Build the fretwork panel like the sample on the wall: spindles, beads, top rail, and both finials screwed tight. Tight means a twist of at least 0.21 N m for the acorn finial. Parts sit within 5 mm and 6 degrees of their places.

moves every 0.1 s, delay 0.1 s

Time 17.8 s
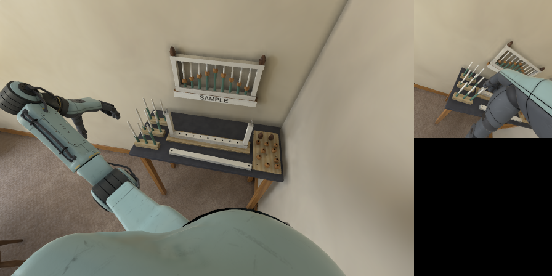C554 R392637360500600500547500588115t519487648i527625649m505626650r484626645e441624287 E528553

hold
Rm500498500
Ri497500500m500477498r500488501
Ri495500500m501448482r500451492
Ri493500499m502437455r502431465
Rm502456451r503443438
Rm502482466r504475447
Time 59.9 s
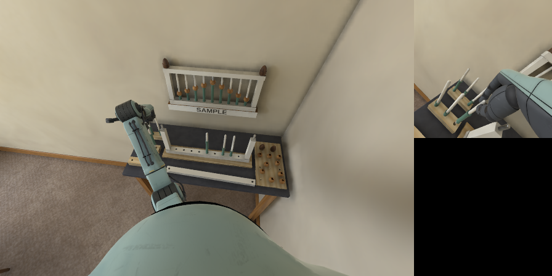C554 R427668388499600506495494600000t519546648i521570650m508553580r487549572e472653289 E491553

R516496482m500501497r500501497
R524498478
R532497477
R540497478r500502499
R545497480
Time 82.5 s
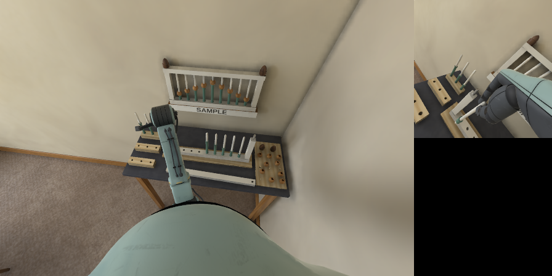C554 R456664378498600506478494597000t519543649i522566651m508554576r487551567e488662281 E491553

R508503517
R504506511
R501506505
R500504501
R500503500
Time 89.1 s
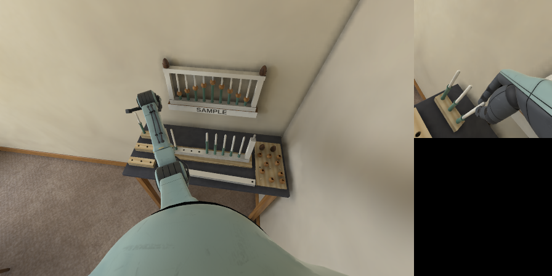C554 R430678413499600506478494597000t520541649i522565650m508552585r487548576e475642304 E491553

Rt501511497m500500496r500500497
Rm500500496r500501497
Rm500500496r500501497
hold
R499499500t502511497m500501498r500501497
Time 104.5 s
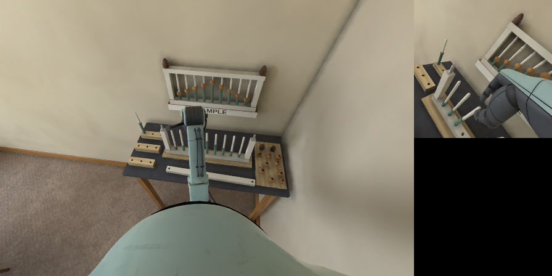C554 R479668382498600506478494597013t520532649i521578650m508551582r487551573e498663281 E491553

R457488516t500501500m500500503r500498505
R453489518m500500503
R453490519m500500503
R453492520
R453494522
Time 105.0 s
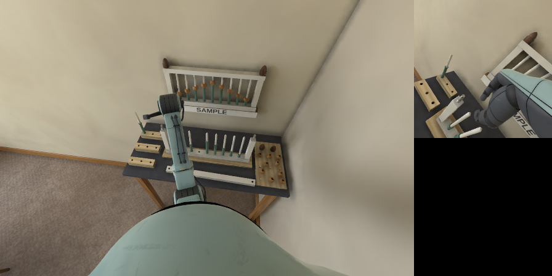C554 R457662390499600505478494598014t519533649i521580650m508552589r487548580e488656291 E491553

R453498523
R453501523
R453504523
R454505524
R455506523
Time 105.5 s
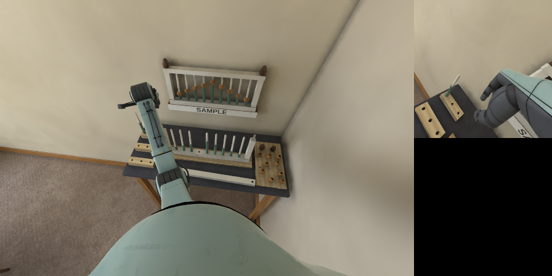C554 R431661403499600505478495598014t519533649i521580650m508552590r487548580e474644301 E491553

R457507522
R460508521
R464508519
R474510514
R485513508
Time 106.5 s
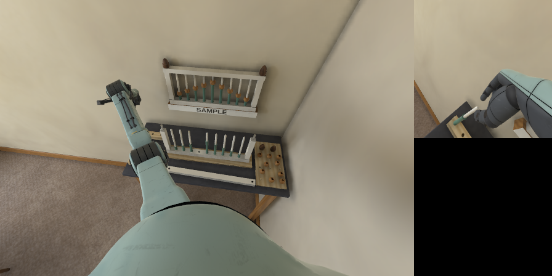C554 R403669416499600506478494597014t519533649i521580650m508552590r487548580e458625311 E491553

R500508501t500503500i500498500
R500515501t500505500i500495500
R501518501t500505500
R501517500t500505500i500495500
R500512500t500505500i501495500
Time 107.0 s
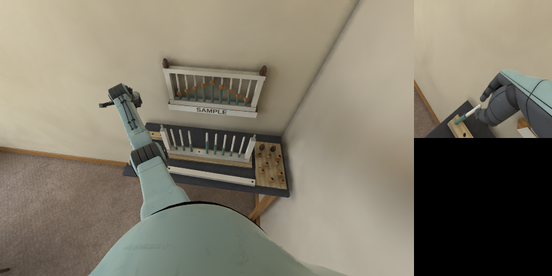C554 R403674417499600506478494597008t519537649i521576650m508552590r487548580e459625311 E491553

R500507500t500505500i501495500
R500503500t500505500i501495500
Rt500505500i500495500
Rt500501500i500498500
Rt500504498i500496498m500500499r500500499
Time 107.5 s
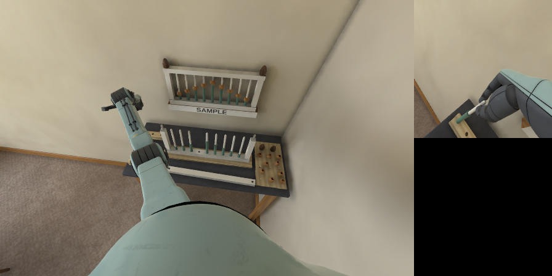C554 R403678417499600506478494597000t520543649i522570651m508552590r487548580e459626311 E491553

Rt501508497i502492497m500500497r500500497
Rt501511496i502490496m500500496r500500496
Rt501510497m500500496r500500496
Ri501491497m500500496r500500497
R500498500m500500496r500500497
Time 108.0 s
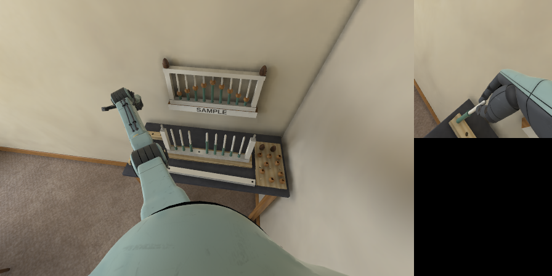C554 R403678417499600506478494597000t520545648i522568650m508552585r487548575e459626311 E491553

R500493500m500500496r500500497
R500487500m500500496r500501497
R500481500m500500496r500501497
R501477500
R503479499m500501497r500501497
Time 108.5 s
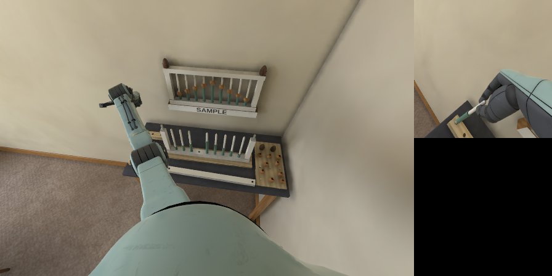C554 R403672417498600506478494597000t519545648i522569650m508552579r487549570e459625311 E491553

R507484499
R517491497
R528497495m500501499r500502499
R539500492
R546500490
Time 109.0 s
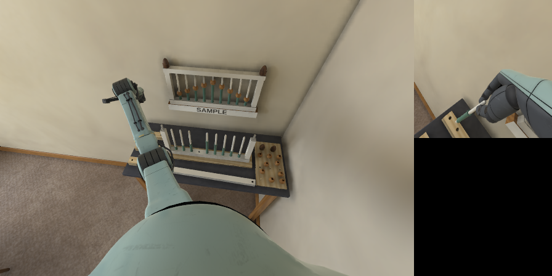C554 R412666415499600506478493597000t519545648i522569650m508554576r487551567e463630310 E491553

R551500489
R553500489
R554500489
R554500489
R554501488
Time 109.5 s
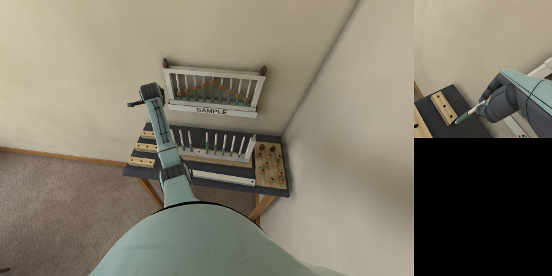C554 R441665409498600507478493597000t519545648i522569650m508554576r487552567e478644303 E491553

R554501486
R553500484
R552499482
R550499478
R548499475
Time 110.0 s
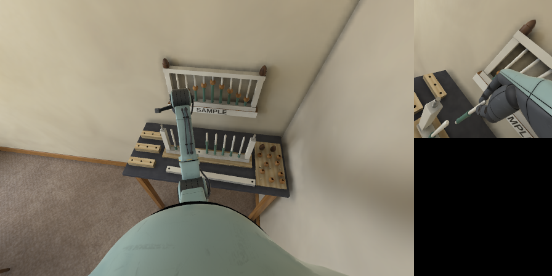C554 R470665401498600507478493597000t519545648i522569650m508554576r487552567e492653296 E491553

R543499472
R536498470
R528498470
R520499473
R513502480
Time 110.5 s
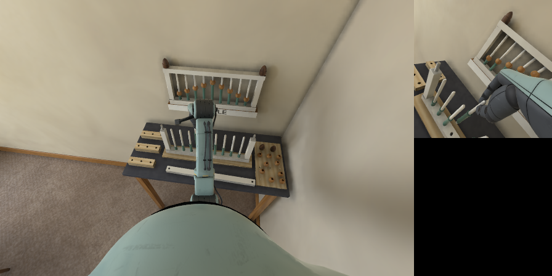C554 R490664385498600507478493597000t519545648i522569650m508554576r487552567e502661285 E491553

R507505488
R503506495
R501506499
R500504500
R500503500
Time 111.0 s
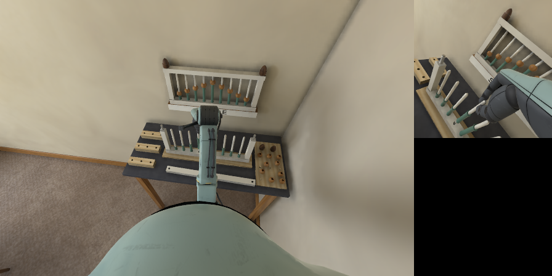C554 R493667380498600506478494597000t519545648i522569650m508554576r487552567e504663280 E491553

hold
hold
hold
R499503499
R499507499
R499508499
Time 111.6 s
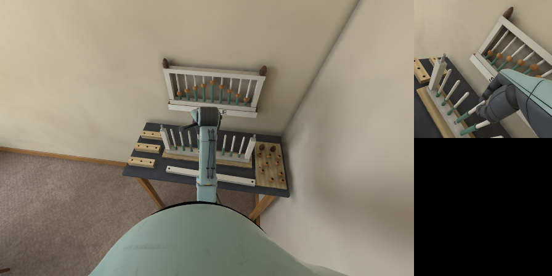C554 R492668380499600506478494597000t519545648i522569650m508554576r487552567e503663279 E491553

R500507499
hold
R500501500
R500500500
hold
R500501500
R500505500
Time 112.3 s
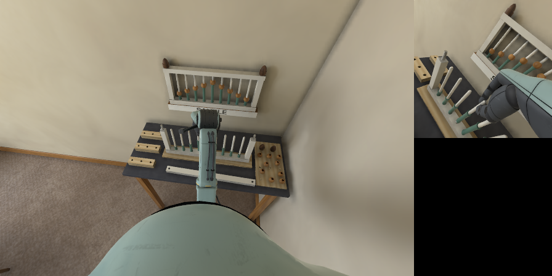C554 R492671380499600506478494597000t519545648i522569650m508554576r487552567e503664277 E491553

R500509500
R500510499
R500508500
R500505500
hold
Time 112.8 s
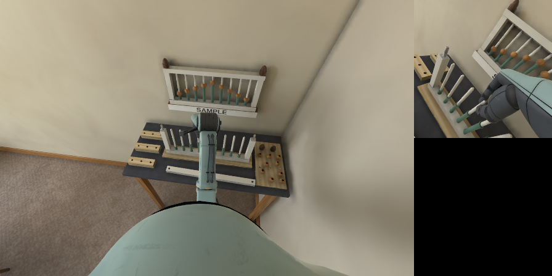C554 R492675380499600506478494597000t519545648i522569650m508554576r487552567e503665275 E491553

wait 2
Rt501505499i501495499
R500501500t500499500i500499500
Ri500501500
hold
Rt500499500i500501500
R500497500i500501500
R500483500t500495500i499505500m500500501r500500501
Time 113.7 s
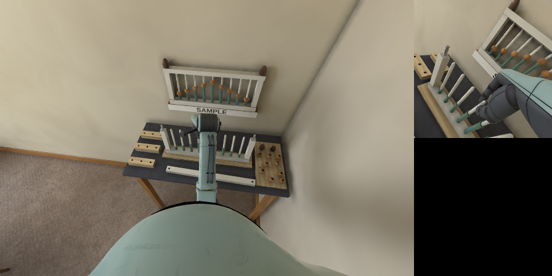C554 R492676380499600506478494597001t519543649i522570650m508554576r487552567e503665275 E491553

R501467500501502501500t500491500i498509500m500501504r500498505
R503460499503508502500t500491500i498509500m500498508r500499506
R506460497504514504500m500498509r500499506
R510464496505516505500i500502500m500499507r500499506
R515470495506516505500m500500503r500498505
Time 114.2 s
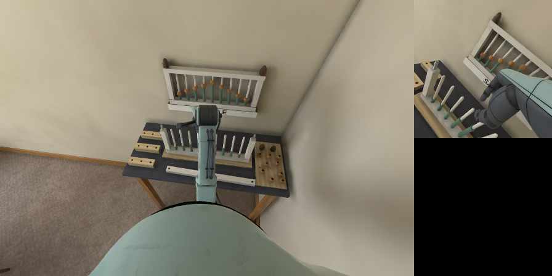C554 R494659379496599510490489599014t519533649i520580650m508553584r487551573e503663280 E491553

R520477493506516505500m500500503r500498504
R524483490506516505500
R529489488505516505500m499500502
R534495486505516505500r500500501
R538502485506516504500m500500501
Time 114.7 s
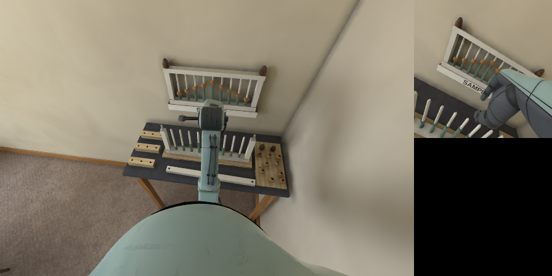C554 R506647375491597524523479595015t519532649i520581650m508552589r487548579e505664277 E491553

R540508484506516504500
R538514484506516505500
R535517485506516505500
R530519486505516504500
R527521488505517504500
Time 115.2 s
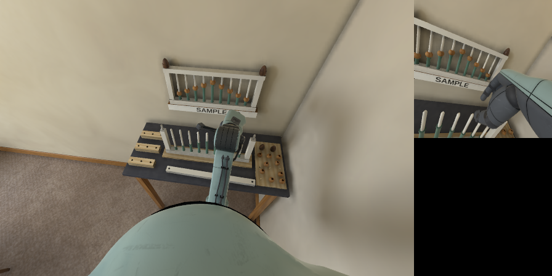C554 R526652367491592538552472581015t519532649i520581650m508552589r487548580e507670260 E491553

R525522490506517504500
R524523490506516504500
R522523490506516505500
R521524490506517505500
R521524491506517504500
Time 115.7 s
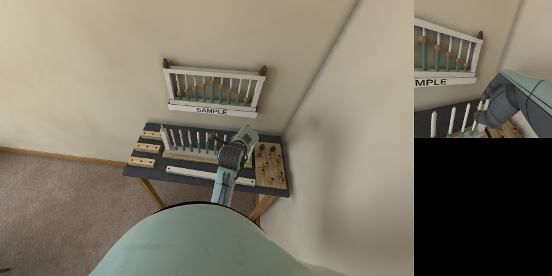C554 R541664362496587549577471557015t519532649i520581650m508552589r487548580e504672244 E491553

R520525491506516504500
R519525491506516505500
R518525492506517505500
R518525492505517504500
R518525492505516504500
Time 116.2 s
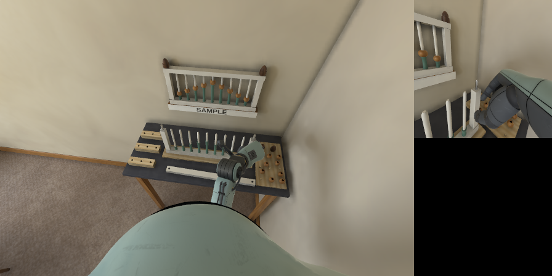C554 R552677357505580559593475527015t519532649i520581650m508552589r487548580e502672235 E491553

R517525493506516505500
R517525493506517505500
R516525493506517505500
R516526493506516505500
R516526493505516505500
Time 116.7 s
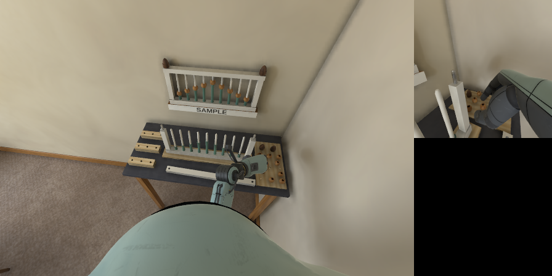C554 R563691354517574565598483494015t519532649i520581650m508552589r487548580e502672233 E491553

R516525493505517505500
R516526493505517505500
R515526494506516505500
R513528495505514504500
R510528496504512503500
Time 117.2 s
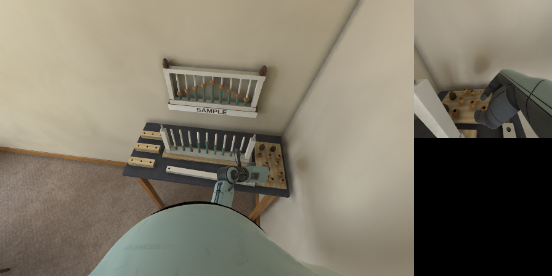C554 R572705350530569566593495463015t519532649i520581650m508552589r487548580e503672238 E491553

R506518497502507502500
hold
hold
hold
R506507502t500498500i499501500
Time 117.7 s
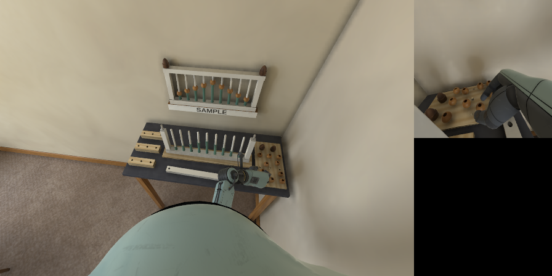C554 R575713348535568565588500453015t519532649i520581650m508552589r487548580e504672241 E491553

R512514503t500496500i499503500
R510515502
R505514500i500502500
R502511500
R500507500
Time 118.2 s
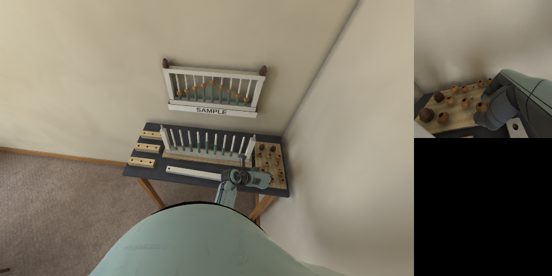C554 R579719349535568564588500453020t519528649i520583650m508552589r487548580e504672243 E491553

hold
hold
hold
R500501500t500504500i500495500
Rt500505500i500494500
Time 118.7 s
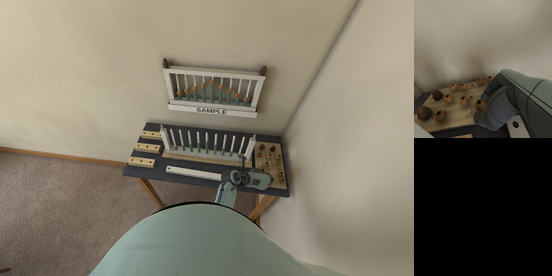C554 R579721349535568564588500453020t519528649i520583650m508552589r487548580e505672244 E491553

Rt500505500i500494500
Rt500504500i501494500
Rt500504500i501493500
Rt500503499i501496499m500500499r500500499
Ri500496498m500500497r500500497
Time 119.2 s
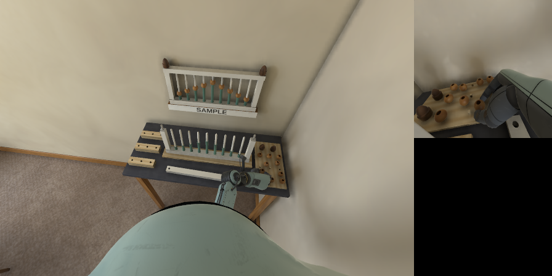C554 R579721350535568564588500453013t520533649i521576651m508552589r487548580e505672244 E491553

R500498500t500504499m500500496r500500496
R500483500i500497499m500500496r500500496
R499466500m500500496r500501497
R495456501
R490452502500499500500
